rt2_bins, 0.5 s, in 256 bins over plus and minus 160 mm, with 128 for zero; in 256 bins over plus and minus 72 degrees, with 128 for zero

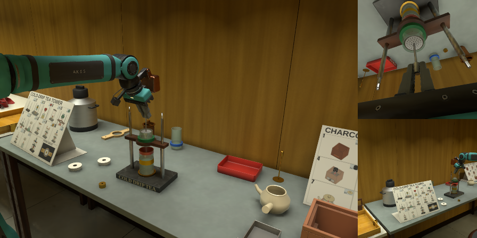R 578 -130 282, 47 -12 -88, 25 97 0, 12. Base. Camera -334 -632 610, 88 35 -32, 37 -93 1

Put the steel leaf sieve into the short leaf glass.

0 128 128 95 128 128 128 255 128 128 128
